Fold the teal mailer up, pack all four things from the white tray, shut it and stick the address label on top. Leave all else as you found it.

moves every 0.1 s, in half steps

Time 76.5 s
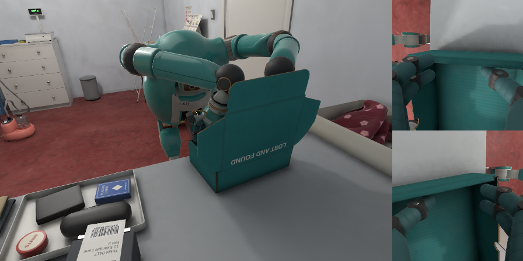C527 R502590404472593524468467589060t500461646i512538647m488538647e455530430 L554590423505593535538531413060t500539646i512462646m488462646e573530474

R485500487504514505500t500484499m500511500 L520502499504486501500t500515499
R482502487t500489499 L520502502504490498500t500511500m500495500
R481504489498508506500t500491500 Lt500510500
Lt500509500
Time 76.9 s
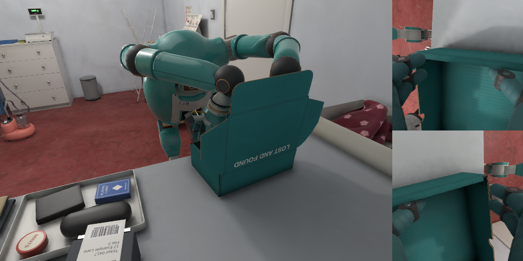C527 R502589403473592527470465589083t500449645i512549647m488549647e457531430 L553589422500593537540534415082t500550645i512451647m488451647e572531473

hold
R481506489498508506500t500499500i500499500
R480506493498506506500t500506500i500497500m500497500 L522508503502494494500
R480506498500502507500t500511500i500494500m500494500 L522508503502498494500
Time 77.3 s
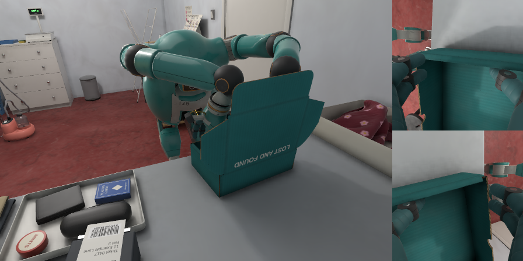C527 R502589404474593527469466589083t500448645i512548647m488549647e456531430 L554589422501593536539533414083t500551645i512451647m488451647e573531473

R477506501501500508500t500517500i500489500m500489500 L520508502502500494500
R478506504504498508500t500516500i500489500m500489500 L519508504505500493500
R479506502504498508500t500517498i500488499m500488499 L519508504505500493500
R482504502501498508500t500495500i500504500m500504500 L519510504502500494500
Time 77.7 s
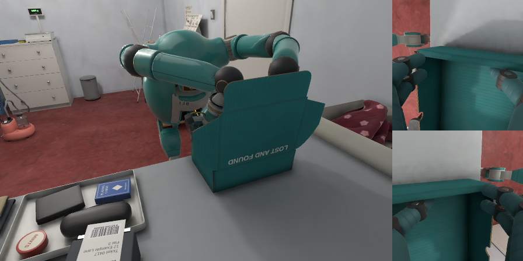C527 R501590405471592528464463585057t500462645i512537646m488537647e455531430 L554589422503593537534533412083t500551645i512451647m488451647e572530473

Rt500491500
R483502496t500489500
Rt500492501 Lt500505500
Rt500494501
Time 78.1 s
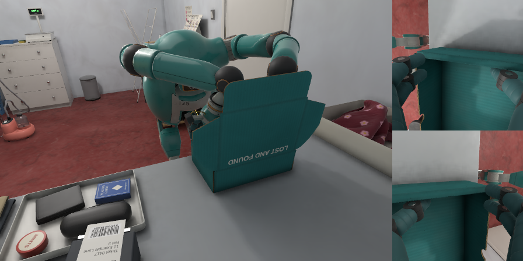C527 R500590406469591527463462585071t500455645i512543647m488543647e455531430 L554590422505593536533532411084t500552645i512451647m488451647e572530473

Lt500504500
R487508494
R489512492501508506500 L516514501503494495500t500503500
R490518493501512506500 L516518501
R489524495 L515524503
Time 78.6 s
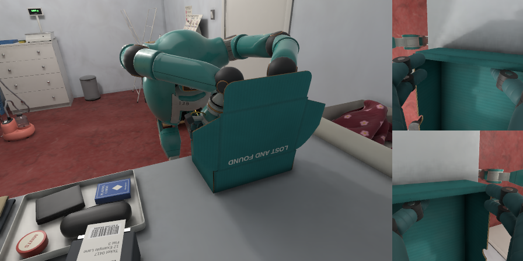C527 R500591406470591528465462585072t500454645i512543647m488544647e455532430 L554590422505593535533532411084t500552645i512451647m488451647e572531473

R489526495499510504500t500497500 L515528503505492496500
R489526495499510504500 L514528505505490496500t500502501
R489528495499510504500i500499500 L512526504504488498500
R489530495499512504500t500503500i500495500m500497499 L513528502504488498500t500501501
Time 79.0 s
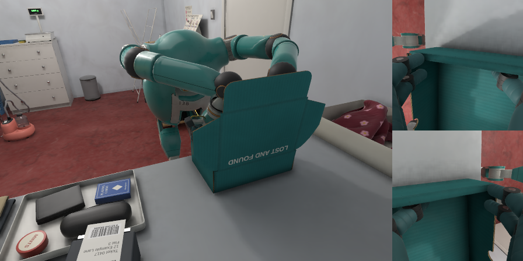C527 R501593406471591529467462587074t500454645i512546646m488544647e456533430 L554593422504593536535533412086t500553646i512449646m488451647e572533473

R489532495499512504500t500507500i500491501m500494500 L513530502503488495500t500500501
Rt500506500i500491501m500495500 Li500504501
Ri500491501m500498500 Lt500499500i500506502
R488522496t500503500i500490501m500499500 Li500508502
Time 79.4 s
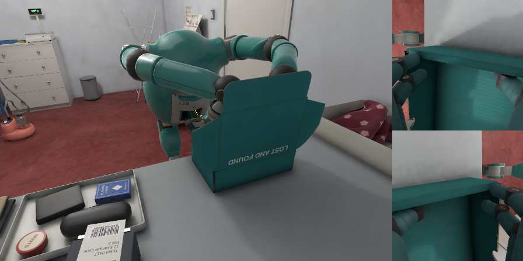C527 R501594406471591531470461587070t500456645i512549645m488539647e456534430 L554594421503593537537534413088t500553646i512445645m488451647e570534472

Rt500502500i500493501m500503500 Li500510503
R488520496498502503500t500501500 L513522506501498496500i500511503
R494518501498484503500t500500501i500494502m500504500 L506518502501516496500t500498500i500512503
R504510505498468503500 L498512496498534496500i500513502
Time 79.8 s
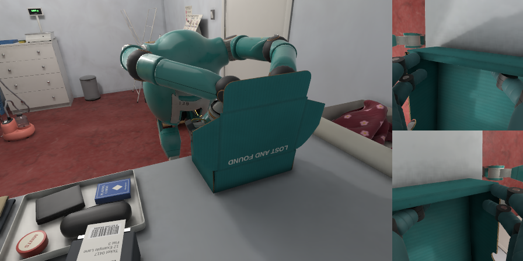C527 R501595406468590529466460585072t500457645i512550645m488541647e457535430 L554594422505592539533535412088t500552646i512444646m488451647e569534471

R511488505499480502500 L493492493498520499500i500515502
R510468500498504499500t500498500m500502500 L495470494497496500500i500517502
R510458490486512485500i500495501 L495458497483490503500i500513501
R505458482472508470500t500495500i500502500m500505500 L499458504467496506500t500505500i500493500m500494500
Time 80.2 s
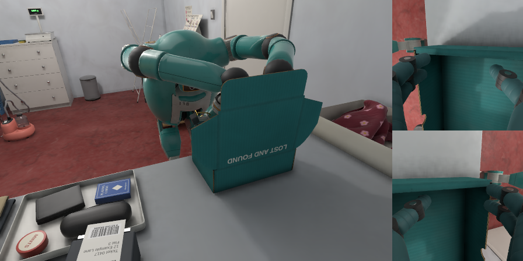C527 R503589406470592525461465585071t500455646i512544647m488543647e456530430 L552589420507594535529531410079t500551646i512459648m488451647e570530472

R495460487469498464500t500487500i500512500m500513500 L505464511457504509500t500506500i500486499m500493500
R492466497474490464500 L514468512458510512500e595458567
R517482500481498475500e450476499 L534474514467502523500e593478573
R547496499490510486500e512490504 L555478516475488532500e593498580
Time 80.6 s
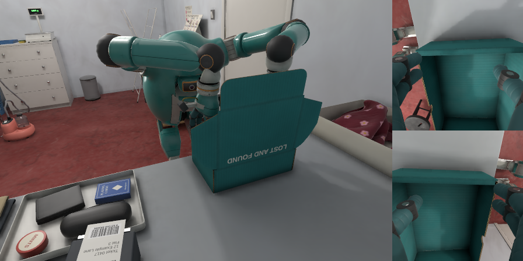C527 R504583404493600505455492589094t500444646i512554647m488555647e438522428 L556582422497600505525506403094t500556646i512446647m488445647e591522487

R564502499494516491500t500499500m500501500 L567482515479482537500e586508583
R557506499495518494500 L565488516482482536500
R534502497 L538488509488488521500i500499500
hold
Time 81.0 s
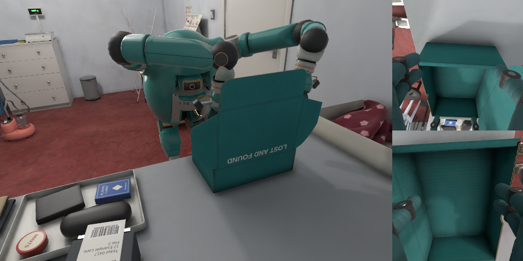C527 R516583404499600502464498593096t500443646i512555647m488556647e446522429 L568578425475596490536500407095t500557646i512445647m488444647e606524502

hold
hold
hold
hold
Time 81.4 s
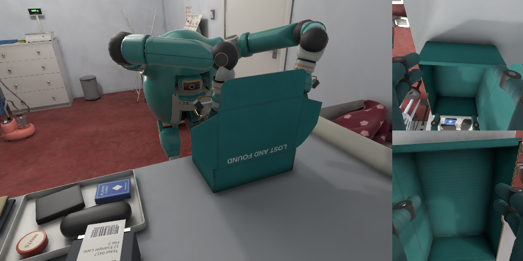C527 R515583404499600502464498593096t500443646i512555647m488556647e446522429 L568578425475596490536500407095t500557646i512444647m488444647e606524502

R500500503 L499500502
R499498504 L498500503500500503500
R499498504
L500502503
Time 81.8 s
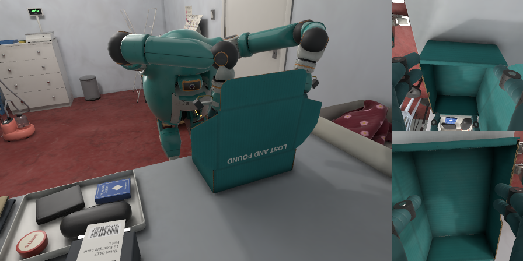C527 R515583404499600502464498593096t500443646i512555647m488556647e446522429 L567578425474596490536500407095t500557646i512444647m488444647e606524502

hold
hold
R520506507500502500500 L525500496491502523500
R540516513 L549498490482502546500
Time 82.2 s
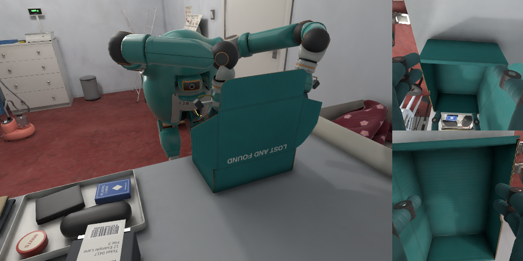C527 R517583405499600502465498594096t500443646i512555647m488556647e447522429 L568578425467594488535500406095t500557646i512444647m488444647e608525505

R552540517 L564498489480500557500
R549560517 L558498484478500556500
R531572512 L547500464479498551500
R512574504 L535502444481498548500
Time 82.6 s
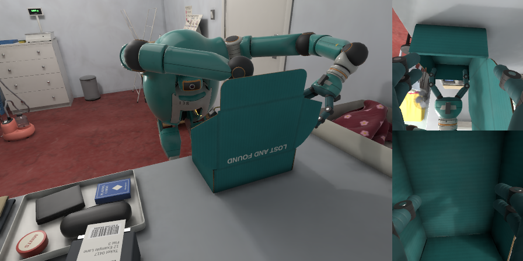C527 R526595408498600502465497594096t500443646i512555647m488556647e456529430 L581576420433570474536500407095t500557646i512444647m488444647e613537510

R503570500 L493504444487500532500
R500564500 L449504454495500514500
R499550502 L442500491499498502500
R499538502 L459498537498496499500
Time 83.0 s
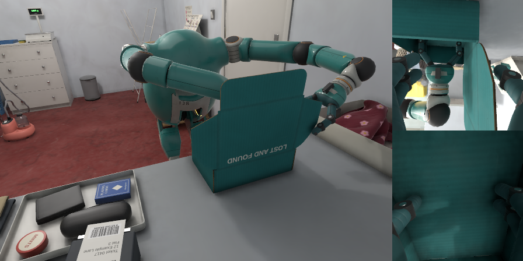C527 R527607408499600502465498594095t500444646i512555647m488556647e457536430 L573577411423557471535500407095t500557646i512444647m488444647e609543503

R499532502 L468500556500490500500
L462504551502488501500
L448502536500488500500e523480550
L436500521500490500500t500495501e511476530
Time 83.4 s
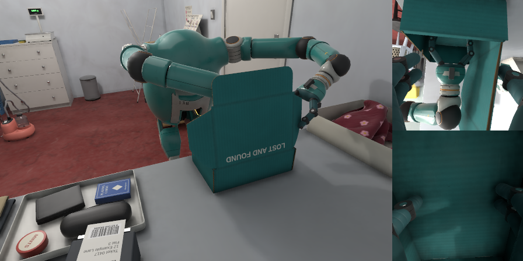C527 R527608408500600500465500594095t500444645i512556646m488557646e457536430 L565577422427558464544500410100t500562645i512444647m488444647e617540518

Rt500498500 L433500502499490502500t500494501
L435500481499490502500t500493501
Rt500497500 L438502466502492501500t500492501
Rt500497501m500498501 L446500452500492500500
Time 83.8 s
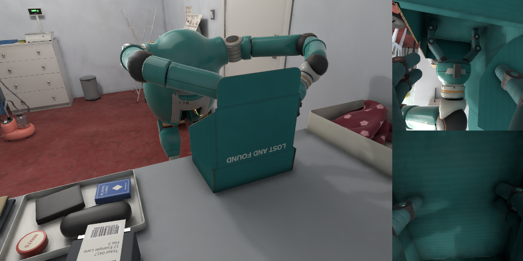C527 R527608408500600500465500594095t500444645i512556646m488557646e457536430 L552576420430557458552500414096t500557645i512444647m488444647e616537516

L461502441500492500500t500495501
L477502435500492500500t500498500
L493502444500494500500
L506502460t500502500
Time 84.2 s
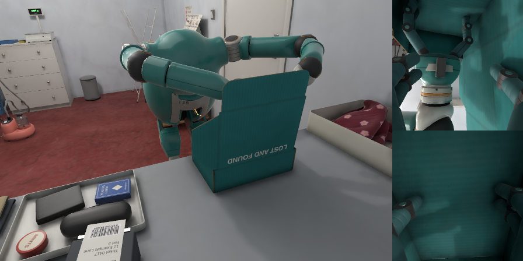C527 R527608408500600500465500594095t500444645i512556646m488556646e457536430 L546576408432557453557500418090t500551646i512444647m488444647e611538506

L509502477t500504500
Rt500497501 Lt500506500
Lt500507499
L503502495t500507499
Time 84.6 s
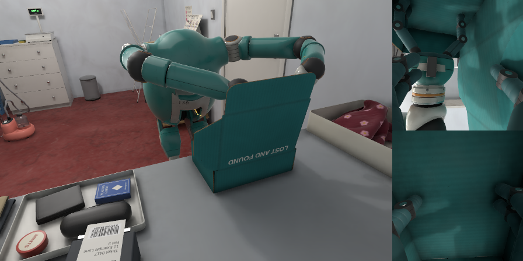C527 R527608408500600500465500594095t500444646i512556647m488556647e457536430 L546576406432557453557500418091t500553646i512444647m488444647e610539504

Rt500496500 Lt500507499
Ri500501501 L503502510500502500500t500507499
L503502531500504500500
L511504554500506500500t500505499
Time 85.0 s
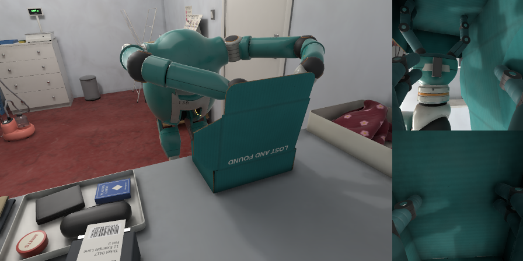C527 R527608408500600500465500594095t500444646i512556647m488556647e457536430 L546576409432557454556499417096t500558645i512444647m488444647e611538507

R499530502t500493499i500504500m500501500 L522504567503508500500
R499514502506500499500t500492499m500502501 L529502567505514496500
R499492502508500496500i500505500 L532500562506518492500
R498458499506500492500t500495499i500505500m500502500 L524496556511522478500t500499500
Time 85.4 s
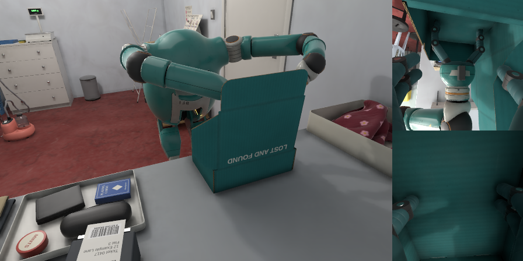C527 R527607408501600503465498594104t500438645i512559647m488558647e456536430 L552577424430560462548500412100t500561645i512444647m488444647e617536518

R498424499505500489500t500499500i500501500 L508492552517528465500t500497501
R497410500505500486500t500503500i500499499 L474498516522520454500t500497501
R494414498505500486500t500504501i500498500 L442510471523508446500t500497501
R472428490506500485500 L427516444525502440500
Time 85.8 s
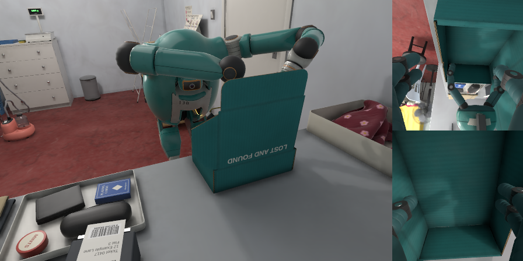C527 R527589409511599506465498594103t500439645i512559647m488559647e449528429 L548577428450585481535500406097t500558646i512444647m488444647e610528507

R447448482506500485500t500502500 L431516435523500440500t500499500e376448364
R430468478508500486500 L439516430520500443500
R427484478506500487500 L450518428520500448500
R426490477504500488500 L462540439516500460500
